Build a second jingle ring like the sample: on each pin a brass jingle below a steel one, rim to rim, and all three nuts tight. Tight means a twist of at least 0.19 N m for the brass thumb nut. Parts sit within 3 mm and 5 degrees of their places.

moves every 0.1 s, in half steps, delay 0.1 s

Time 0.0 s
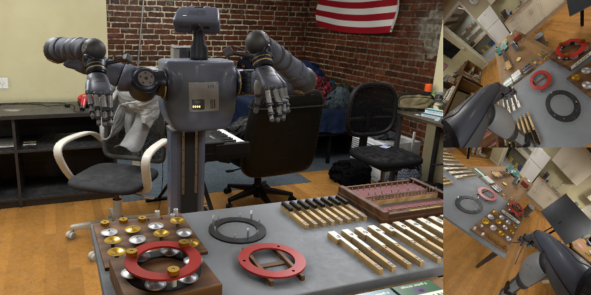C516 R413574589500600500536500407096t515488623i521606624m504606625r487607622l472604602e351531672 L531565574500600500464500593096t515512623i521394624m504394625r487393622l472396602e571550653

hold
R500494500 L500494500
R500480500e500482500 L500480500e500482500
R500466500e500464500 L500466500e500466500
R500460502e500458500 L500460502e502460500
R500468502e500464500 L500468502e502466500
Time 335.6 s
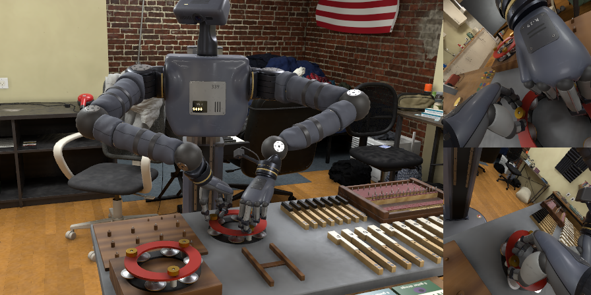C516 R496635552500600500576500565028t515525624i523568625m506568625r490540566l479539560e410572564 L521634535500600500549500587028t515475624i524432625m507432625r490460566l478461560e601560593

Lt500495500m500504500
Rt500499500i500495500m500495500 Lt500495500i500504500m500505500
Rt500502500i500499500m501500500 Lt500501500i500504500m500504500
Rt500507498i500499499m500499499r500500499l500500499 Lt500498499i500499500m499500500
Rt501512497i499497498m500497498r500500497l500500497 Lt501493498i500502499m500502499r500500499l500500499
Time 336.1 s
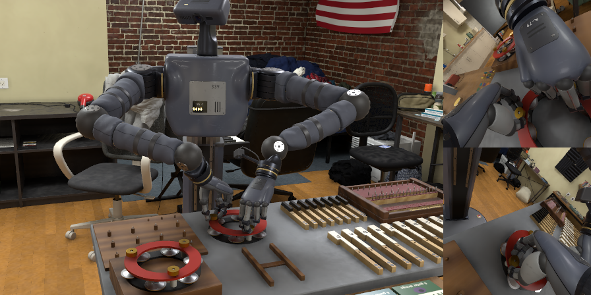C516 R496635552500600500576500565021t515527625i524562625m506563625r490540566l479539560e410572564 L521634535500600500549500587020t515471625i524436625m507437626r490460566l478461560e601560593

Rt501515496i499495498m500495498l501500497 Lt501487497i499504499m500504498r500500497l501500497
R501498502499502498500r500500497 Lt501485496i499506499m500506498
R501498502500518500500i499494499r500500497l501501497 L500500500500518500500i499506498r500500497l501499497
R501500502500540500500r500500497 L498500501500540500500i499507498m500507497r500500497l501500498
R500500500500550500500m499495498r500500497l500500498 L499500503500550500500l500500498e494460492
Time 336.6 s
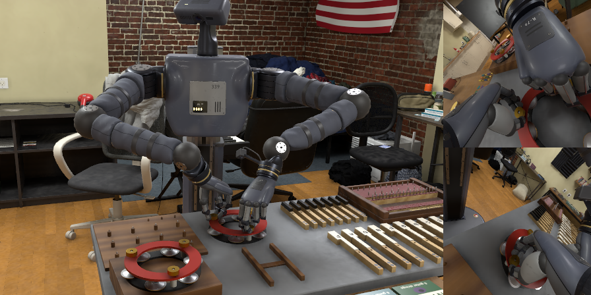C516 R496635552500600500585500553018t515529624i523562625m507562624r490540561l479540555e406572566 L521635535500600500561500579016t515469624i524437625m506438625r490460562l479460556e601558593

R500500500500552500500r500500497l500500498 L501500502500552500500r500500497l500500498
R500500500499552498500 L500500500500550500500
R502498499497554499500r500501498l500501498e473476507 L500500500500552500500r500499497l500499498e498524496
R502500499500556500500 L500500500500556500500e502560506
R502500499500556500500e481490506 L500498500500558500500e495572504
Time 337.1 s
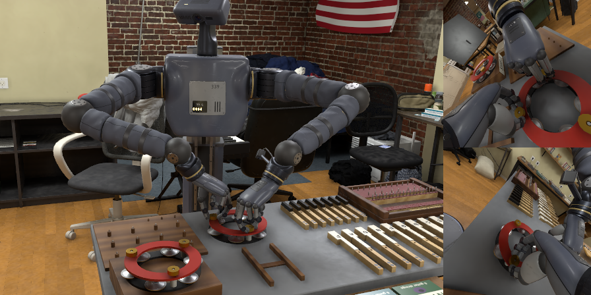C516 R496635552500600500599500511017t514529624i523562625m506562624r491541558l479540553e399569567 L521635535501600500589499545016t515469624i524437625m507438625r490459558l478460553e599555591

R500500500500560500500r499501499l500501499 L501498502500562500500t501486496m499506498r500499498l500499498
R500500500500566500500 L499500503500564500500
R500500500500570500500 L498500501500570500500
R500500500500576500500r500501499 L498500501500576500500r499498499
R499500498500580500500 L498500501500578500500e442506461
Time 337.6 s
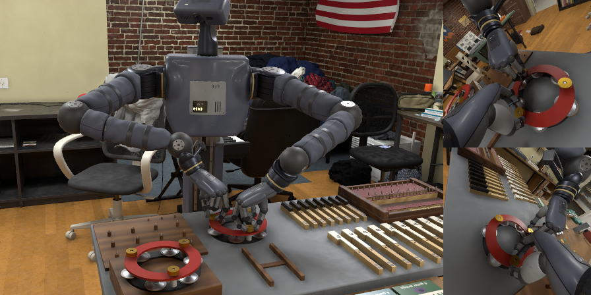C516 R496635552500600500588500453017t514529624i523562625m506562624r490542557l478541551e396570569 L521635535500600500599500486016t515469624i524437625m505438625r490458556l478459551e594568588

R499500498498582501500 L498500501500580500500
R499500498498582501500 L498500501500580500500
R499498498498582501500 L498500501499580498500
R499498498501582502500e570538492 L499500503499580498500e424488465
R499500498501582502500 L499500503499582498500
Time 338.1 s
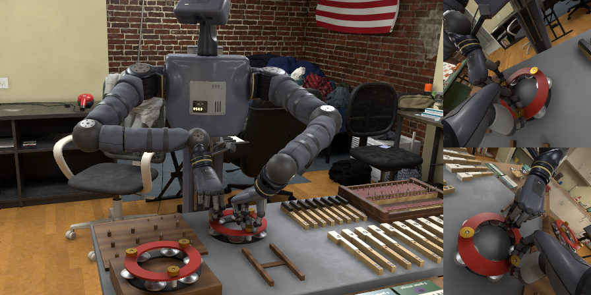C516 R496635552501600501523500403017t514529624i523561625m506562624r490542556l478541551e409585569 L521635535499600500557501418016t516469624i524438625m505439625r490457556l478458551e573569576

R500498500499582503500 L501498502499582498500e427486472
R500498500499582503500e580530499 L500498500498580496500
R500500500501564502500t504514496i500494498m500494498r500501499e562512498 L500500500498562496500
R501498502501530502500 L500498500499530498500t498486495m501504498
hold
